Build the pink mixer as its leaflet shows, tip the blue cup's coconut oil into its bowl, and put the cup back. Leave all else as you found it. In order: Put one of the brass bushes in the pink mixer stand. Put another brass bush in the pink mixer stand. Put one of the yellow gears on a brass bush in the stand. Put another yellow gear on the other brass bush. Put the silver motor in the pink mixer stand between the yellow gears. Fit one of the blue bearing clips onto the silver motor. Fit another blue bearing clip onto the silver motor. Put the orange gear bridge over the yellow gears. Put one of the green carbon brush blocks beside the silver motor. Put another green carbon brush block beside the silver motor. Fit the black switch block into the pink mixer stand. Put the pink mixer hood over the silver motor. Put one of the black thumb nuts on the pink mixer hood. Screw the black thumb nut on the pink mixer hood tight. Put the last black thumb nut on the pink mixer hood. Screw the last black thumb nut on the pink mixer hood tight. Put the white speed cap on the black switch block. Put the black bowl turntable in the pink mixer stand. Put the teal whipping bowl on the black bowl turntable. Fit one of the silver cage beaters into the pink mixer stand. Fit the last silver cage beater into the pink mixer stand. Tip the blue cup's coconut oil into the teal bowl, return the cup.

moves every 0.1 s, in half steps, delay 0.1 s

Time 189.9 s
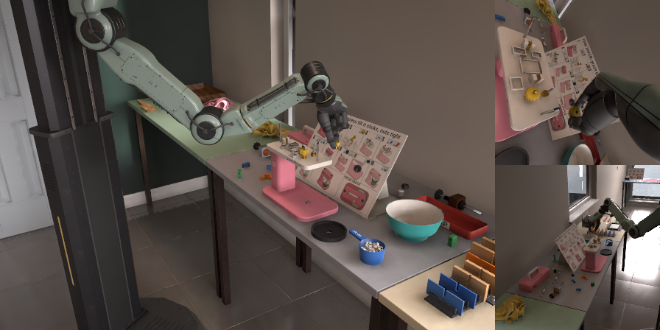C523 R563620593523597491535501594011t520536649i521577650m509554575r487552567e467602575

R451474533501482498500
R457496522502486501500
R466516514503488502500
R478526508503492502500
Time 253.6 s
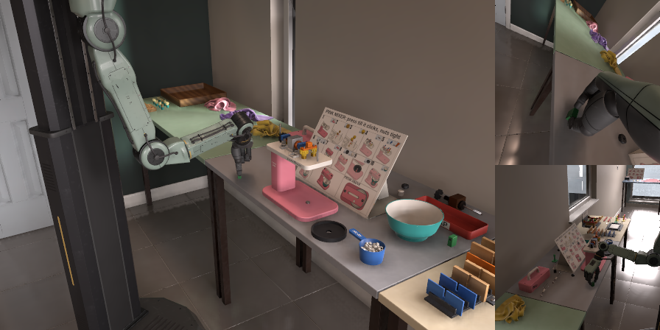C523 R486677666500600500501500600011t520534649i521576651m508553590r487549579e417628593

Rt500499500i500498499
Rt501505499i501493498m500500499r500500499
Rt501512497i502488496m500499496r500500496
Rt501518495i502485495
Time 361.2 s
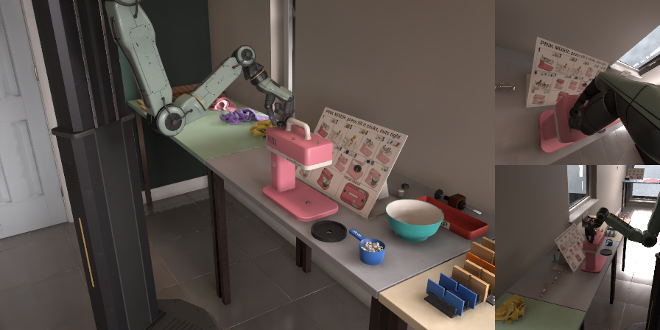C523 R525619636500600501595500469010t518536649i521576650m508553579r487549571e435599594

Rt502503499i500499500m500500502r500501501
R500500500499502502500i500501500m500500504r500500503
Rt503503500m500500504r500499504
R502500501499494502500t502502500r500499502
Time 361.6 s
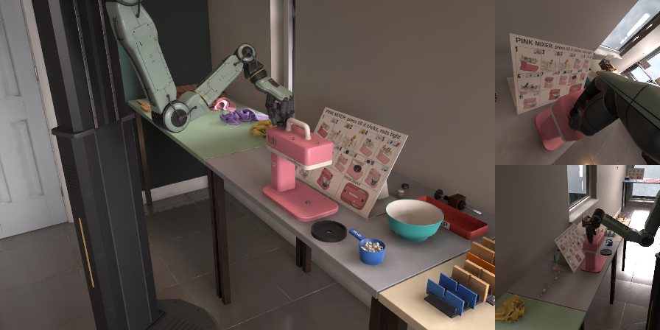C523 R525619636501600500590499456011t519536648i521577650m508553581r487550572e436598595

R502500501499464502500t500501500i500499500m500500499r500500499
R500500500502434501500t499500500m500500497r500501497
R500500497502426501500t499499500i499500500
R500500497500428500500t499499500i500501500
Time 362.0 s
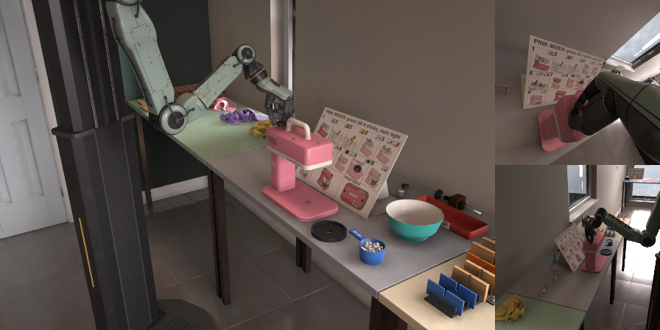C523 R525619636499600500599501488012t519535649i521578650m508553580r487550571e432600590

R501500498501428498500t499499500
R500500500501428498500t500497500i500502500
R500502500503430500500
R500500500502430501500m500500502r500500502
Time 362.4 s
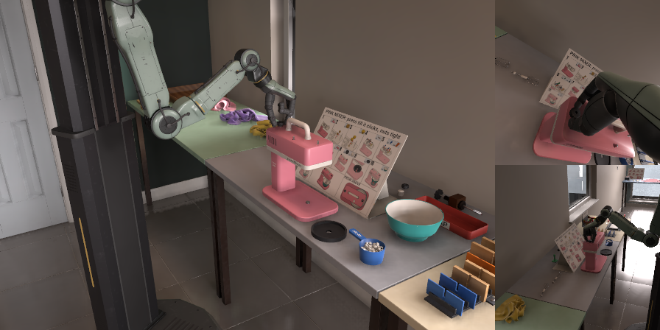C523 R525619636500600499591500542015t518532649i521579650m508553580r487550571e431600585

R500500497500430500500t501499500i500501500m500501504r500499505
R501500498502428501500m500501505r500499506
R500500500502424501500m500501504r500499506
R500500500502420501500t501503500i500498500m500499506r500499504
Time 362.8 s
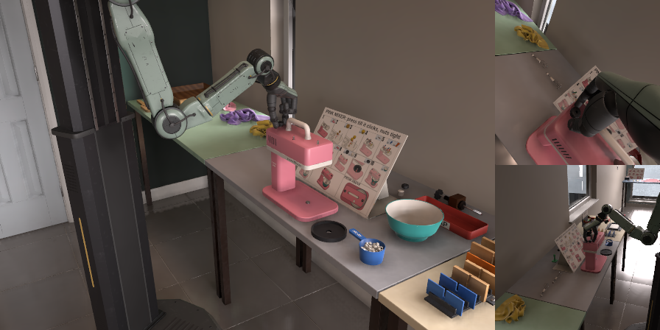C523 R526619636500600499556500583017t519531649i521581650m508554584r487549576e440598585

R500500500502416501500t501506499i500495499
R501500498502430501500t502517496i502484496m500499500r500500498
R501500498500494503500t500501500i500499500m500500501r500500501
R500498500499556502500t500509498i501492498m500500499r500500499
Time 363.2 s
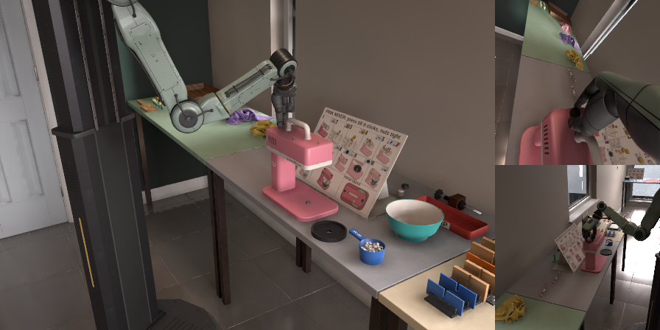C523 R526619636500600500508500600010t521536648i521576649m508552588r487548578e450595586

R497498500500580500500t500517495i502485495m500500496r500500497
R497500500500582500500t501517495m500500496
R500500500500578500500t503514496i502487496m500500496r500500496
R500498500501574498500t504511497i502489497m500500496r500500497
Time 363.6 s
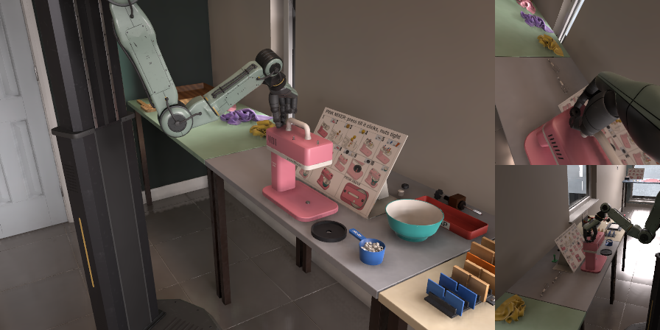C523 R526619636499600500562501578008t518537648i521575649m508552584r487548575e436599585

R500498500500570497500i502490498r500500497
R499498502498570499500t503510498i501491498m500500496r500501497
R499498502498572499500t503509498i501492498m500500496r500501497
R500500503498572499500t502507499i500494499r500501497
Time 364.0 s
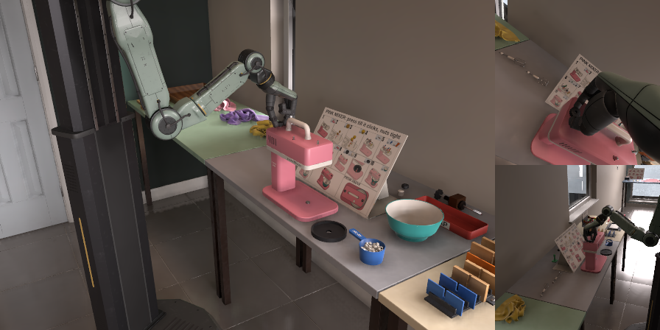C523 R525619636500600500594500535009t519537648i521576650m508553580r487549571e430600586

R500500503500570500500t502505499i500496499m500501498
R500500503500572500500t503503499i500498499m500501500r499502499
R500500500497576500500t503503499i500499499m500500502r500501501
R500498503497560500500t502502500i500499500m500500502r500500501
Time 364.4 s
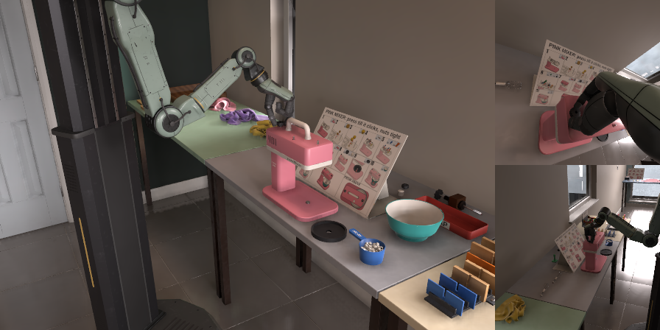C523 R525619636500600501598500480011t519535648i521576650m509553577r486551569e433599592

R500500503497500500500t500501500i500499500m500500499
R500500500499444502500t499500500i500499500r500499499
R500500497500426500500t499500500i500501500
R500500497501428498500t499499500
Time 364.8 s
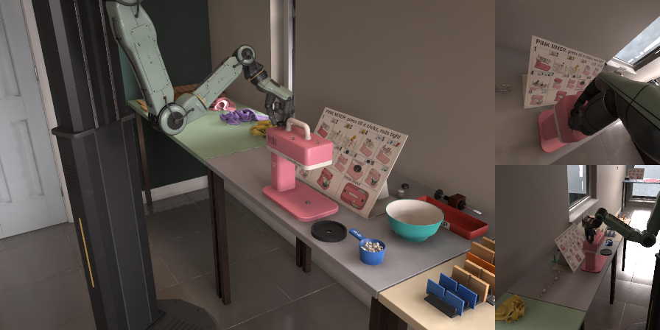C523 R526619636500600500600500491012t520534649i521577650m509553577r487550569e432600589

R500500497502430501500t499499500i500501500
R500500500502428501500t500497500i500503500
R500500503500428500500
R500500500501430498500m500499502r500500502
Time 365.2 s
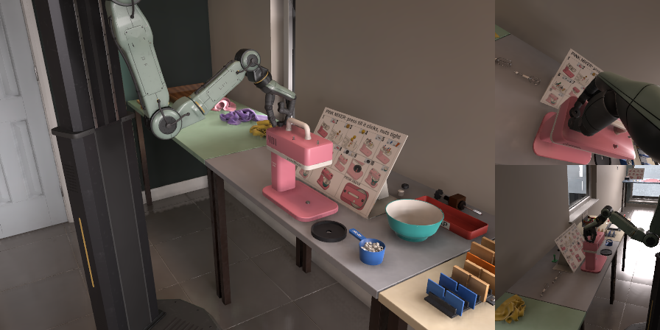C523 R525619636500600499590500544015t519532649i521579650m509553577r487550569e432600585

R501500498502430501500m500499507r500499506
R501500498502428501500i499500500r500499507
R500500500502424501500m499500507r500499507
R500502500500420503500t501503500i500498500m499500507r500500506
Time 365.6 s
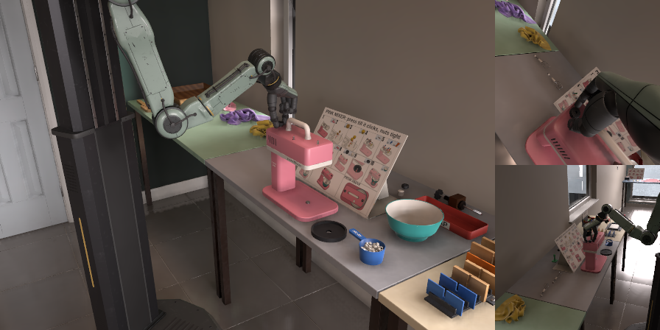C523 R525619636501600500553500585016t519531649i520581650m509552583r487549575e441598585

R500500500500416503500t501504499r500500503
R501498498502440501500t502515496i502486496m500501501r500500499
R501498498499508502500t503527491i504474491m500500496r500500496
R500500500499566502500t503530489i505471489
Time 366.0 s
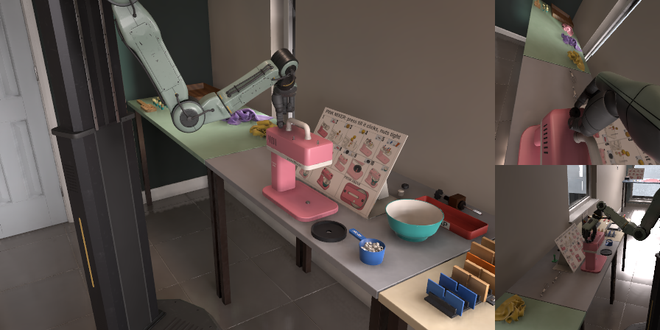C523 R526619636500600500509500600009t520536648i521577649m508552588r487548578e449595586

R497498500500582500500t503530489m500500496r500500496
R497498500500580500500t503529490i504474490m500500496r500500497
R500500500500576500500t505525491i503477491m500500496r500500497
R500500500500572497500t507520494i503481494m500500496r500501497
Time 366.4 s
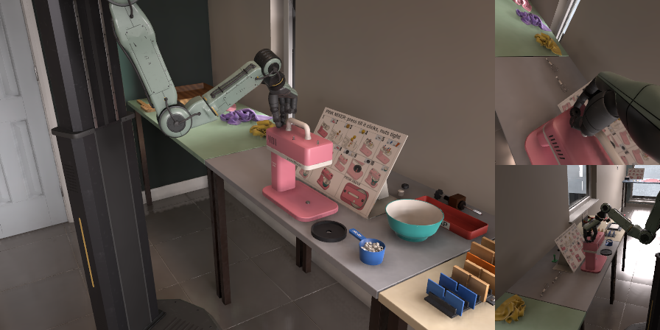C523 R525619636499600500564501577007t517538648i521575649m508552583r487549573e436599585

R500498500500570497500t506515496i502487496m500500496r500501497
R500498500500570500500t504511497i501491498m500500496r500501497
R500500503500570500500t503508498i500494498m500501497r500501497
R500500503498570499500t503506499i501496499m500501498
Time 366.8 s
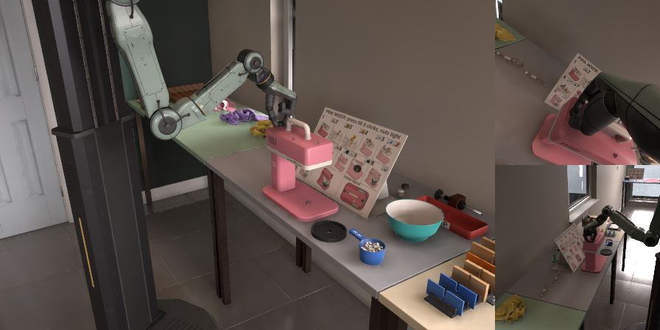C523 R525619636499600501595500532009t519537648i521576649m508552577r487550570e430600586

R502500501498570499500t503505499i501497499m500502499r500501498
R502500501497572500500t503507498i501495499m500501499r500502499
R500500503499576502500t503509498i500494499
R500500503499548502500t501505499i500497499r499500500
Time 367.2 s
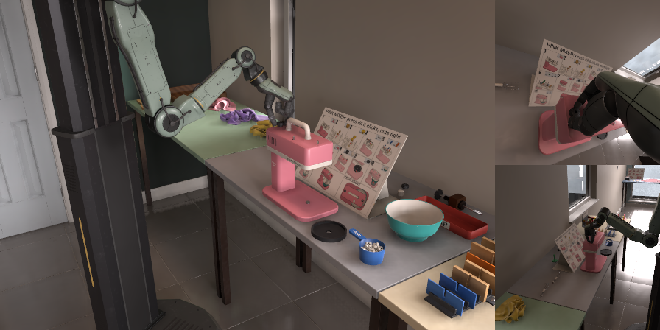C523 R525619636500600501597500477010t519536648i521576649m508554576r487552567e434599593

R502500501499484502500t499500500i500499500r500499500
R502500501499438502500t500499500i501500500
R500498500500426500500t501499500i501501500
R500500497500428500500t500499500i500501500
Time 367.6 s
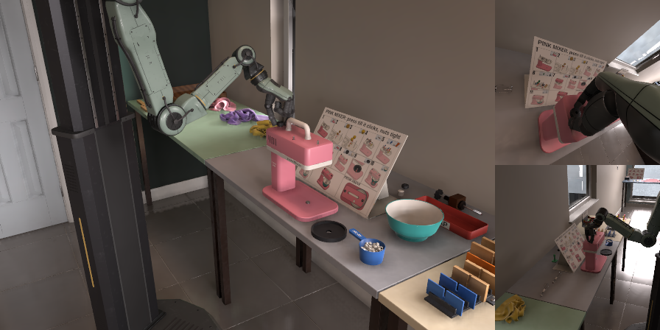C523 R526619636500600500600500493013t519534648i521577650m508554576r486551567e431600589

R500502500500428500500t500499500i499502500
R500502500500428500500
R500502500500430500500
R500500500502428501500i500499500
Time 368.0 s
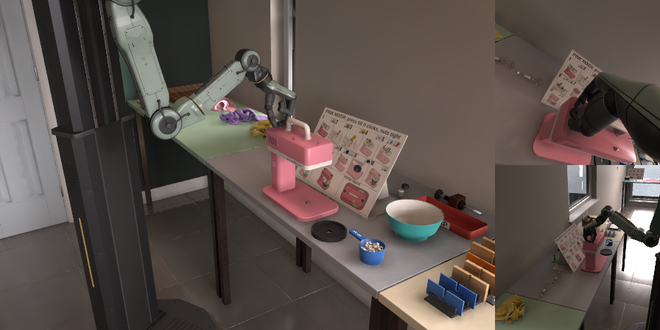C523 R526619636500600499589500546014t519533648i521579650m508554576r487551567e432600585

R498500499502428501500
R500500497502426501500t500498500i500501500m500499505r500498505
R501502498502422501500m500500505r500499506
R502500501500418503500t501500500i500501500m500499513r500498511
